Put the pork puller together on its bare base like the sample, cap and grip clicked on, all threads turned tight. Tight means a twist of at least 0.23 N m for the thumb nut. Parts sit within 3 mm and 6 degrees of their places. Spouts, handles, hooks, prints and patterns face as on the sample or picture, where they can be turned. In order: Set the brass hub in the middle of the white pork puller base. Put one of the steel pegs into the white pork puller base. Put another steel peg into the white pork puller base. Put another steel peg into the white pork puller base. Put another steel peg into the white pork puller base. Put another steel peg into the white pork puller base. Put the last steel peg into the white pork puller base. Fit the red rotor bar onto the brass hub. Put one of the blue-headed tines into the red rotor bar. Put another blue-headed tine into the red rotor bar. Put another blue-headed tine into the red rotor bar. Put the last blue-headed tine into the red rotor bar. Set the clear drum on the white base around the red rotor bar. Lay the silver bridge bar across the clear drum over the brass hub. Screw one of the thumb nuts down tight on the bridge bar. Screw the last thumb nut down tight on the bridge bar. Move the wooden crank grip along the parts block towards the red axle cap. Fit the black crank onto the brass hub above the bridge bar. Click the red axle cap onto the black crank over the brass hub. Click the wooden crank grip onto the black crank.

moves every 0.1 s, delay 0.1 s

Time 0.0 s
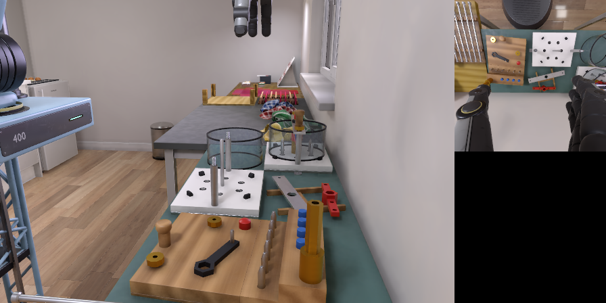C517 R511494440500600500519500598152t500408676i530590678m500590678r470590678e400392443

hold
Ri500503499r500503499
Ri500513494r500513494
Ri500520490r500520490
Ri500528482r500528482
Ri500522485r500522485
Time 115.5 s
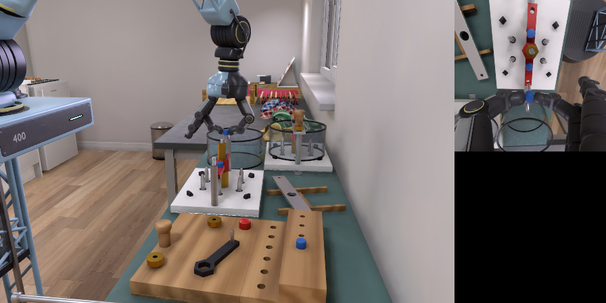C517 R499566500493600501401493514012t500480657i530600674m500515660r470602674e446416439

hold
hold
hold
R500502499
R499505499500500499500
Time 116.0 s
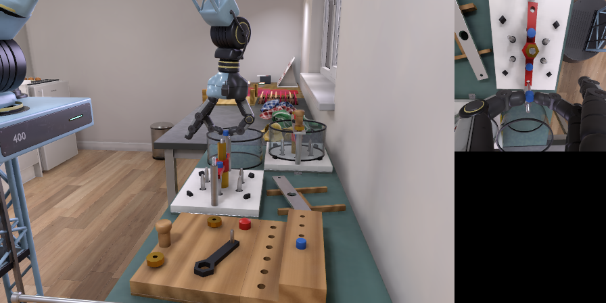C517 R499566500494600501401494514012t500480657i530600674m500515660r470602674e446416439

R499508500
R500508500
R501507500
R500506500
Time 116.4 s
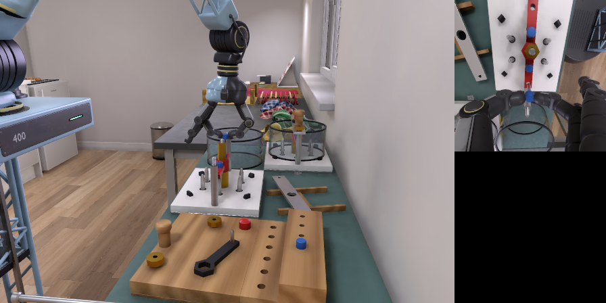C517 R499569500494600501401494514012t500480657i530600674m500515660r470602674e448417440

hold
hold
hold
R500505499
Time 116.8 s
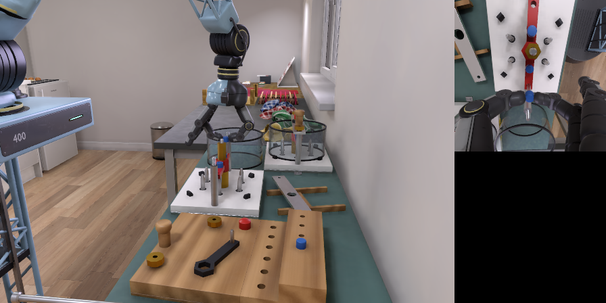C517 R499570500494600501401494514012t500480657i530600674m500515660r470602674e448418440

R500511500
R500518500
R500520500t500503499m500494498r500505497
R500517500t500501499m500498499r500502499
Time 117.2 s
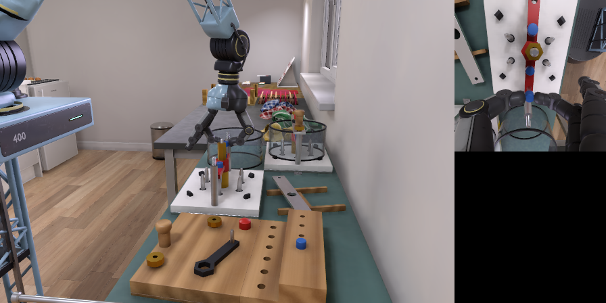C517 R499576500494600501401494514012t500480657i530600674m500515660r470602674e452421441

R501511500t500499500m500501500r500501500
hold
Rt500499500
R499500500t500499500m500501500r500499501
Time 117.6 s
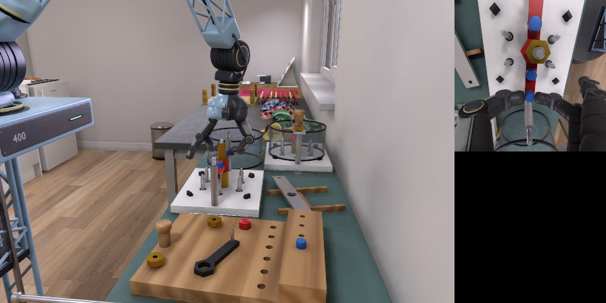C517 R499580500494600501401494514015t500479658i530600674m500517660r470602674e454423442

Rt500496500i500504497m500504500r500503498
Rt500492501i500511493m500509500r500510494
Rt500492501i500515491m500509500r500513491
Rt500496500i500516489m500506500r500512492
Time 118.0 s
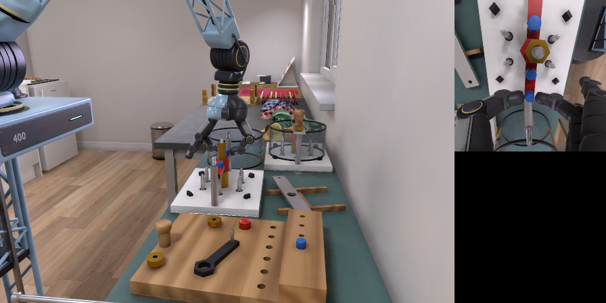C517 R499580500495600501401494514024t500474658i530606671m500522660r470605672e454423442

Ri500514490r500513490
Ri500510492
R500498500t500501500m500499500r500509492
R500492500i500503497r500508493
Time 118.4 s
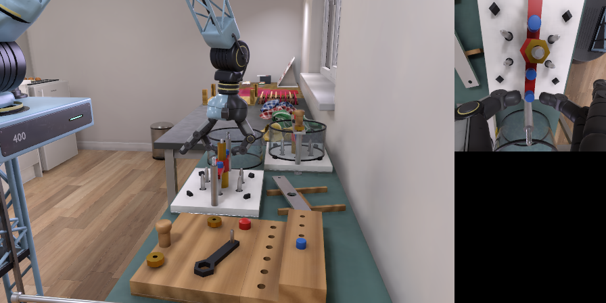C517 R499580500494600501401494514031t500472657i530623659m500526660r470617663e454423442

R500484499r500505496
R501472498i500501499r500505496e483485497
R502464493500501500500i500504496r500504496
R506465478500503500500
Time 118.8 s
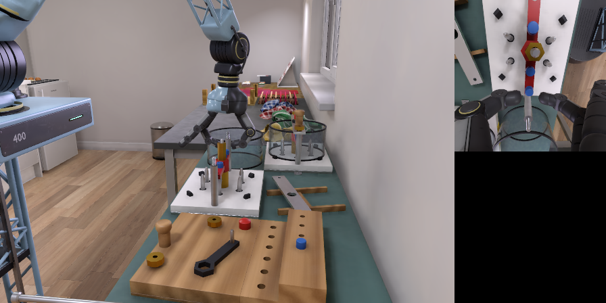C517 R499571499495600501401495514029t500473657i530621660m500525660r470623659e447417440

R511472461500504501500i500504496
R516481448500504501500r500504496
R518488440500504500500i500503497
R518495437500505500500
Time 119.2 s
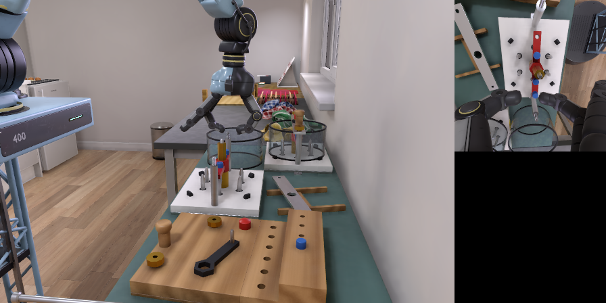C517 R505560481495600501402494520029t500473658i530622659m500525660r470621660e439412428

R518500436499505501500i500503497
R518503436499504500500
R518505437500503500500
R518506437500504500500
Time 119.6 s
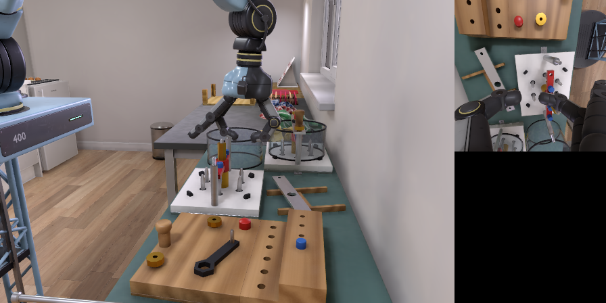C517 R512560453494600502404494526029t500473658i530621660m500525660r470621660e437415415

R519509437499504500500i500503497
R519511438499504500500
R518512438500504499500
R518514438500504499500i500503497
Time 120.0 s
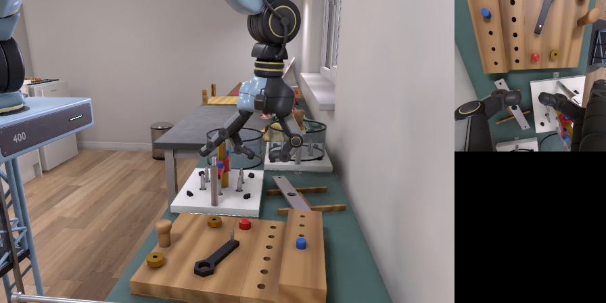C517 R520564426494600502405493532029t500473658i530620661m500525660r470621660e439422402

R517516439499503500500
R517519442499503500500
R516521447499503499500i500503497
R512522457499503499500
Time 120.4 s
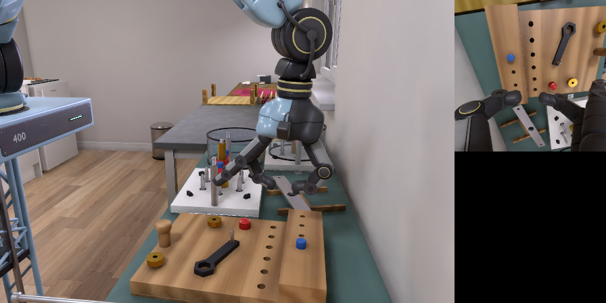C517 R528572399493600503407493536029t500473658i530619662m500525660r470621660e442432390

R509521469i500503497
R505517483499501499500i500503497
R503511493i500503497
R500505499
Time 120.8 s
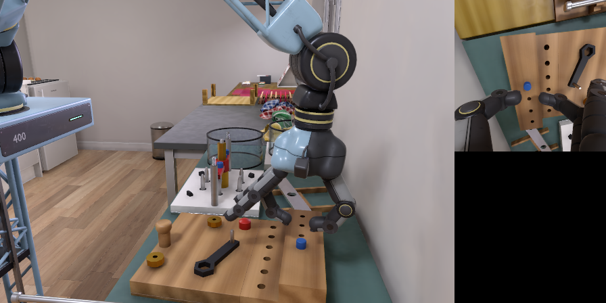C517 R531580387494600503408494539029t500473658i530616664m500525660r470621660e445439385

R500502500500500500500i500505496
Ri500506495
hold
Ri500505496
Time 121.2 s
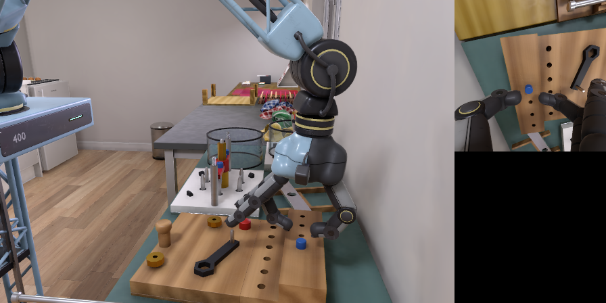C517 R531581387494600503408494539029t500473658i530618663m500525660r470621660e445439385

Ri500505496
Ri500505496
Ri500504497
hold
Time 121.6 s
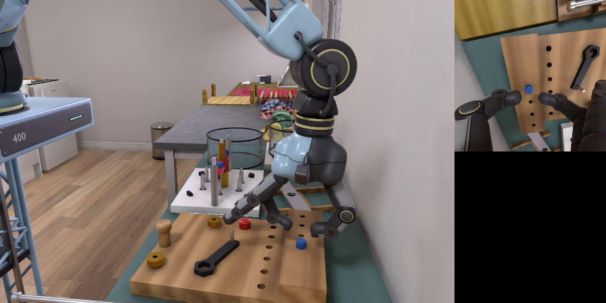C517 R531581387494600502408494539029t500473658i530623659m500525660r470621660e445439385

R500504501
R500509501t500502500m500498500r500503497
R500513500t500505500m500495500
R500514500
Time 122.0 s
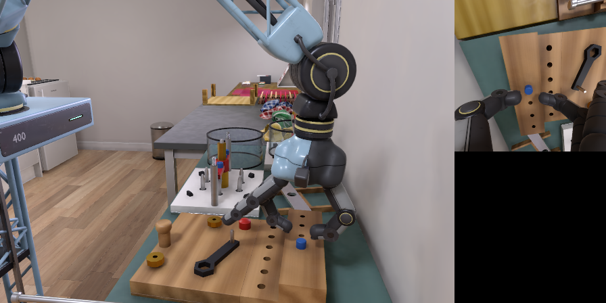C517 R531583387494600502408494539028t500473658i530624658m500524660r470621660e446441384

R500512500t500504500m500495500
R500509500t500503500m500495500
Rt500503500m500495500
R499501501m500495500
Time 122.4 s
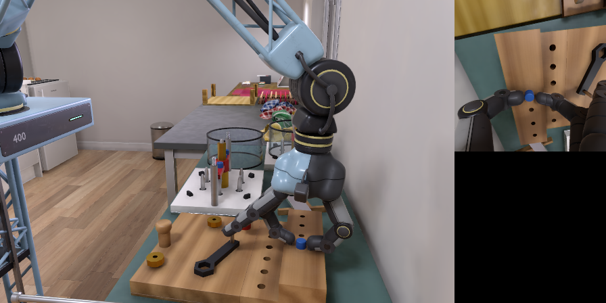C517 R531588387494600502408494539017t500478657i530624658m500518660r470620661e448443384

Rt500503500m500495500
R500501500500501500500t500499500m500499499
R500501500t500501499i500499501m500496497r500502498
R500501500500500500500t500502498i500494505m500494496r500498502
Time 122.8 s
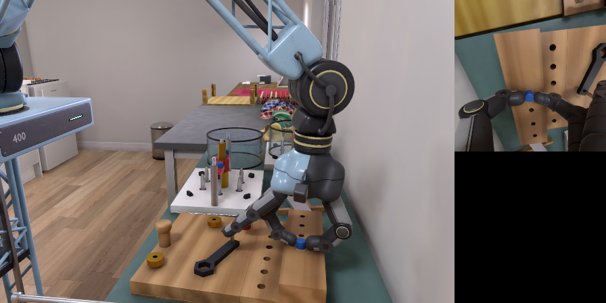C517 R531588387495600502408494539014t500479657i530624658m500516660r470620661e448443384

Rt500503499i500491508r500494505
Rt500504499i500491507m500493497r500492506
R500499500i500492506r500492506
R499494500i500493505r500494504
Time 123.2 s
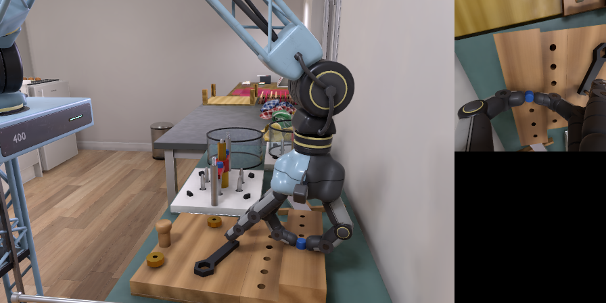C517 R531588387495600502408494539012t500479657i530614666m500515659r470614666e448443384

R500486500t500504499m500493497r500495503
R500478500r500496503
R500473500i500501499r500495503
R499473501
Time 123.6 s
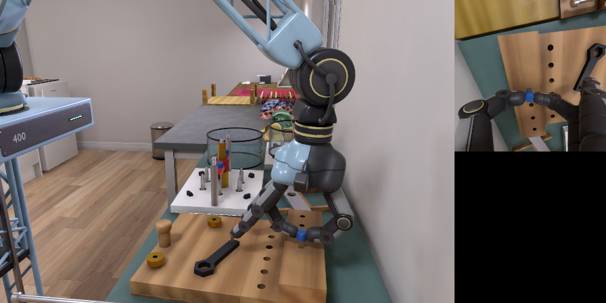C517 R531581387495600502408494539012t500479657i530606671m500515660r470608670e444438385

R498475504500499500500r500499501
R493478514500497500500r500498501
R487480525500496500500
R481481537500495501500r500499500
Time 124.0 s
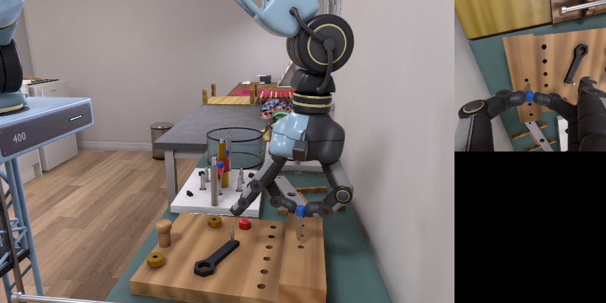C517 R529571391495600502407495537012t500479657i530603673m500515660r470604672e439430389

R476481547500495501500r500499500
R473482552500495500500r500498501
R472483553500495500500t500504498r500496502
R472486553501495501500
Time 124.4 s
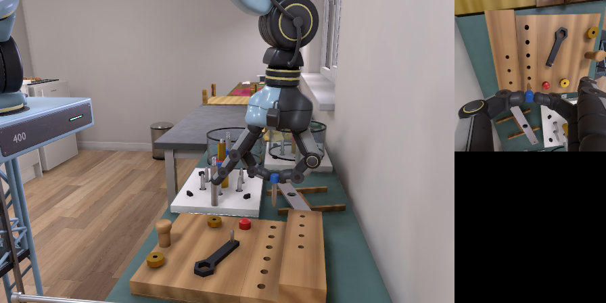C517 R519562412495600501405495529012t500479657i530603673m500515660r470602673e433418400

R473488553501495501500
R473489554500495501500r500497501
R472491553500495501500
R475495548501496501500r500497501
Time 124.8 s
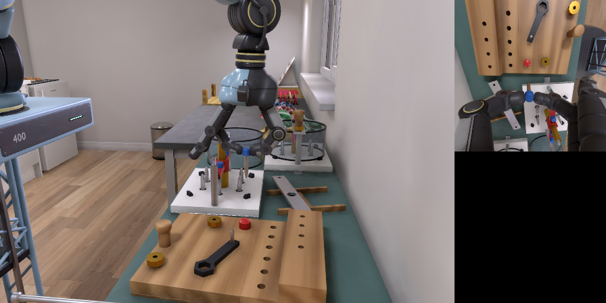C517 R507557436495600500403495522012t500480657i530603673m500515660r470598675e428410411

R478497542501496501500r500497501
R482500536501497501500
R484503530501497501500
R487506524
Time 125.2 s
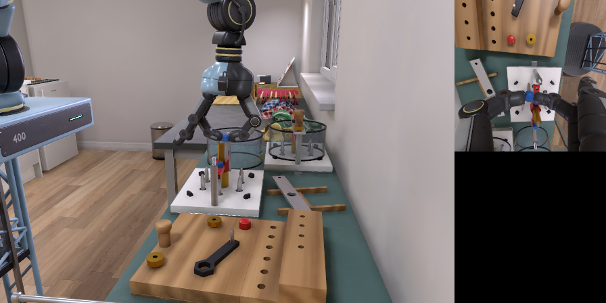C517 R497557453494600500402494517012t500480657i530603673m500515660r470595676e426407418

R490509519501498500500
R494513513
R497517507
R499516502
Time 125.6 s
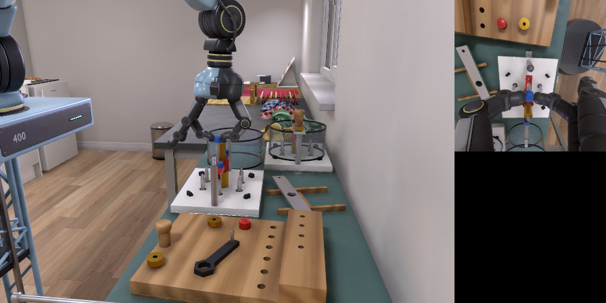C517 R494561461494600501401494515012t500480657i530603673m500515660r470595676e430409420

R499511500
R500505500
hold
hold
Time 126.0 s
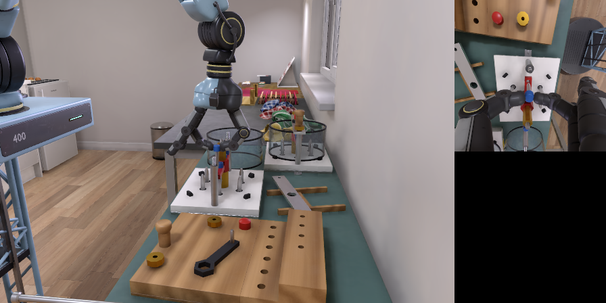C517 R494566461494600501401494515012t500480657i530603673m500515660r470595676e433410420

hold
hold
R499502499499500500500
R498505499499500499500
R499507500
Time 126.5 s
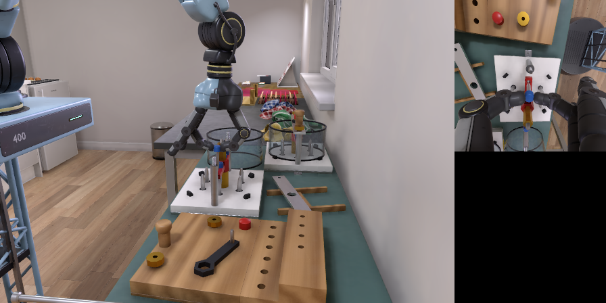C517 R493566461494600500401494515012t500480657i530603673m500515660r470595676e433410420

R500507500e505502504
R500507500
R499506500
hold
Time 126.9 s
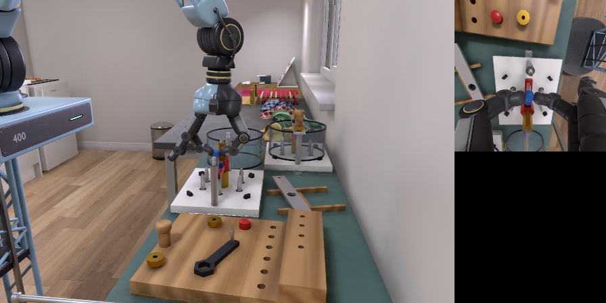C517 R493570461495600500401495515012t500480657i530603673m500515660r470595676e435411421

hold
hold
R500505500
R501511500
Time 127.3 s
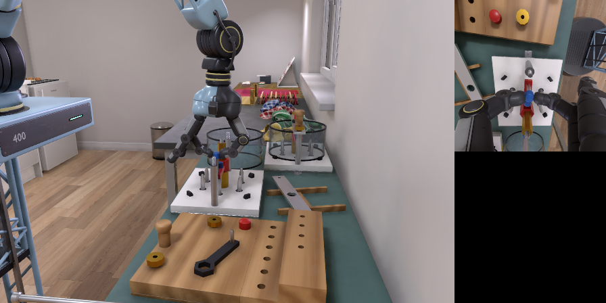C517 R493570461495600500401495515012t500480657i530603673m500515660r470595676e436412421

R501518501
R500521501t500503499i500504498m500494498
R499517500t500501499i500501499m500498499
R500510500t500499500i500499500m500501500
